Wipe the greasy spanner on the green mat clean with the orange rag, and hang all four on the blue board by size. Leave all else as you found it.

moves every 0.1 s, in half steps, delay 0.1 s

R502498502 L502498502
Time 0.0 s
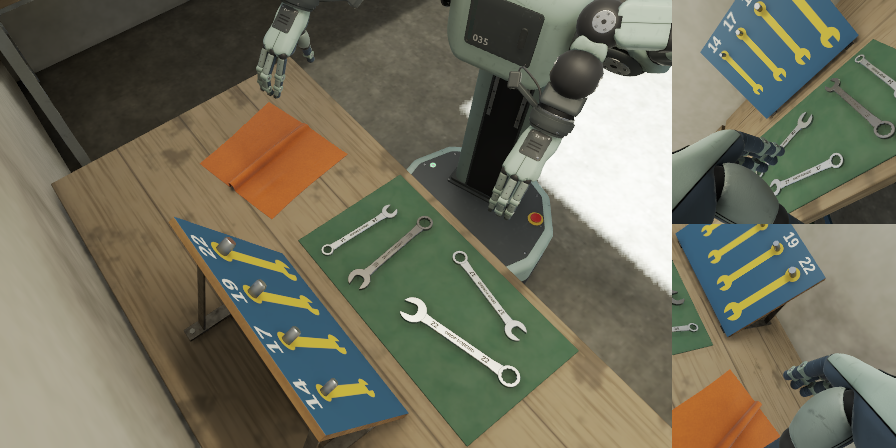C559 R473674430500600501440501420081t513490603i518589604m503590605r489590602e484626516 L563693383500600500559500581080t513510603i518411604m503411605r489410602e641630397

B500496495
B501487481
B501475463
B501464448
B500458439
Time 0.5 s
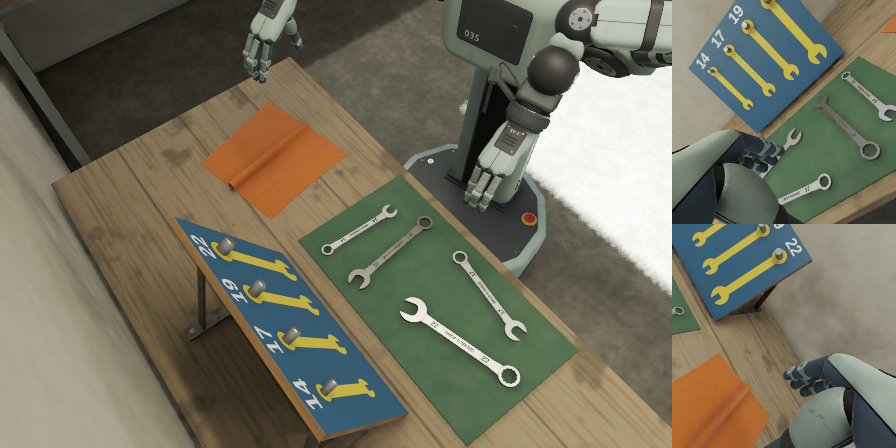C559 R464674442500600501435501424081t513490603i518589604m503590605r489590602e481626525 L550693388499600501565500576080t513510603i518411604m503411605r489410602e631630397

B500455435
R505498503 B500458438
B500465449
B500475464
B500488481
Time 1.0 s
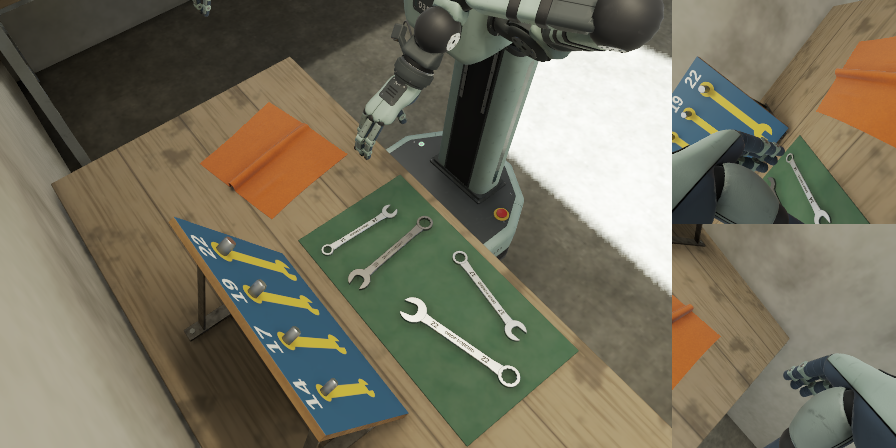C559 R437674486501600500420501440081t513490603i518589604m503590605r489590602e473627562 L510692414500600500580500560080t513510603i518411604m503411605r489410602e592630405

hold
L505502493
hold
hold
hold
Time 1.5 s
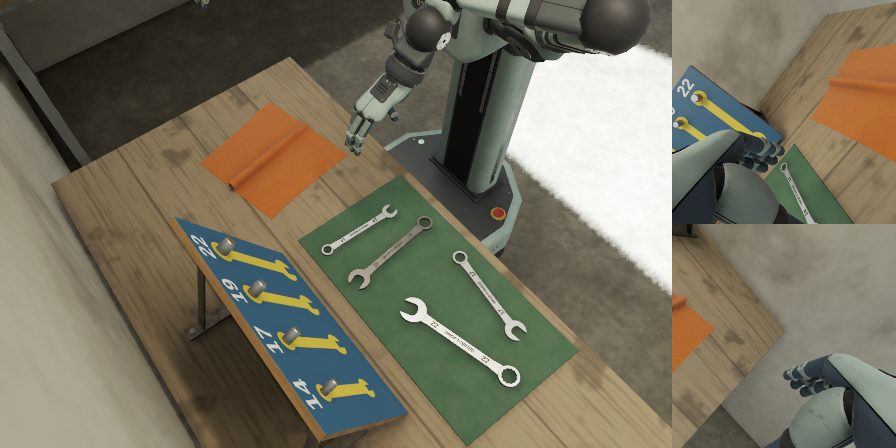C559 R437674488500600501419501442081t513490603i518589604m503590605r489590602e473626567 L508693415499600501581500559080t513510603i518411604m503411605r489410602e587630406

hold
hold
hold
L476504500500506500500t500498501i500502501m500502500r500503500
L447510501500514500500t500495501i500506501m500506500r500506500
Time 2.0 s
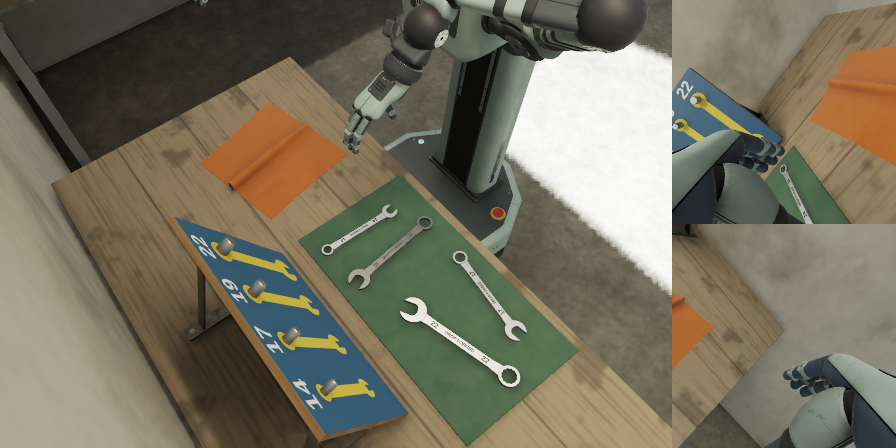C559 R437674489500600501419501442081t513490603i518589604m503590605r489590602e473627567 L507693416500600500581500558080t513510603i518411604m503411605r489410602e586630406

L429522498500530500500t500491501i500509501m500509500r500509500
L424530495500546500500t500490500i500510500m500511500r500510500
L429532498500556500500t500489500i500510500m500511500r500510500
L436532505500560502500t500489500i500510500m500511500r500510500
L440530517500564502500t500495500i500502500m500501500
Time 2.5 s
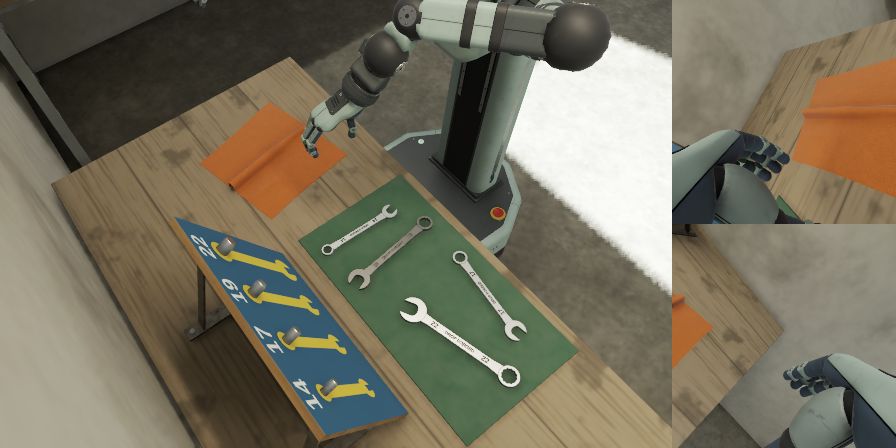C559 R436674489500600501419501442081t513490603i518589604m503590605r489590602e473627567 L488699416501600501597499525059t513497604i518426605m503425605r490424602e576635403

L443528522500564502500t501480498i500511499m500505499r500506500
L446528528500564502500t500498500i500502500m500503500r500501500e448532493
L446528530500566502500t499500500i500503500m500505500r500502500e439532500
L445530534500564502500i500499500e431528510
L444534538500560500500t500502500e420528520
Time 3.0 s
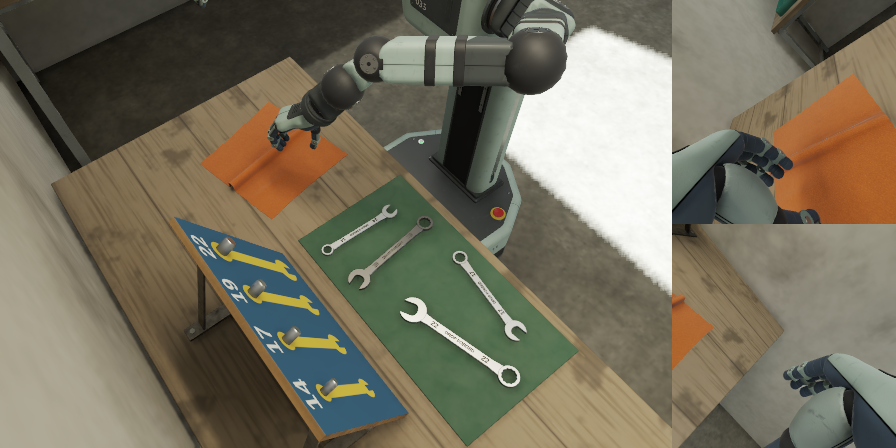C559 R437674489500600501419501442081t513490603i518589604m503590605r489590602e473626567 L473707422500600501594500466043t513488604i518432605m503431605r490431602e563643401

L442542543500554500500r500501500
L443552545500546502500
L456556538498528502500
L472552525498512500500
L488532512
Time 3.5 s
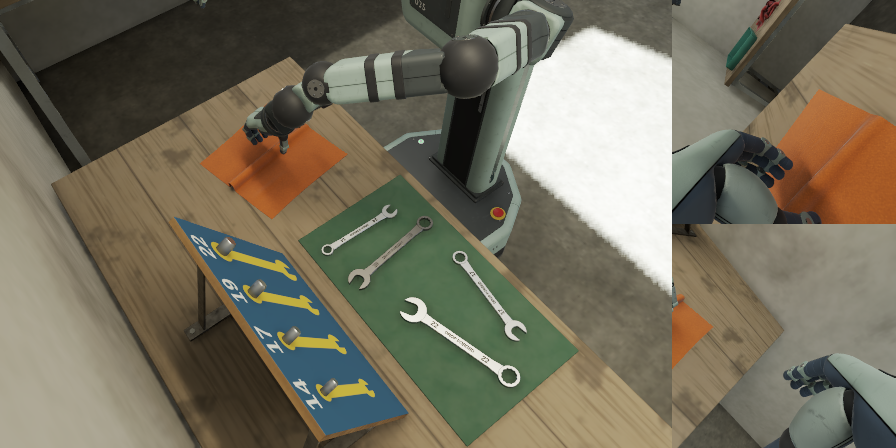C559 R436674489500600501419501442081t513490603i518589604m503590605r489590602e473626567 L458720432501600500574500433044t513489604i518433605m503432605r490432602e543651408

L499510504500500502500
L504500499
hold
hold
hold
hold
